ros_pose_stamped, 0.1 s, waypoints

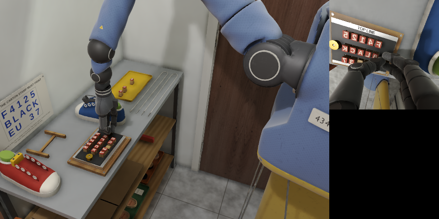R 272 -752 887, 0 0 -100, -88 -47 0, 0, tips 0 -7 176, 15 4 177, -15 5 177. Base. Camera 856 -39 1670, -64 -47 -60, -61 80 2
pose: {position: {x: 0.2724, y: -0.7516, z: 0.8867}, orientation: {x: 0.857, y: -0.515, z: -0.002, w: 0.001}}
gripper: {position: 0.0000}
thumb: {thumb_x: 0.0000, thumb_y: -0.0075, thumb_z: 0.1759}
index: {index_x: 0.0152, index_y: 0.0042, index_z: 0.1766}
middle: {middle_x: -0.0152, middle_y: 0.0048, middle_z: 0.1766}
base: {forward: 0.0000, left: 0.0000, turn_left: 0.000}

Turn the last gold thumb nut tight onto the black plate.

pose: {position: {x: 0.2735, y: -0.7544, z: 0.8813}, orientation: {x: 0.726, y: -0.688, z: 0.001, w: -0.002}}
thumb: {thumb_x: 0.0000, thumb_y: -0.0054, thumb_z: 0.1751}
index: {index_x: 0.0152, index_y: 0.0041, index_z: 0.1776}
middle: {middle_x: -0.0152, middle_y: 0.0038, middle_z: 0.1767}
base: {forward: 0.0001, left: 0.0000, turn_left: 0.000}
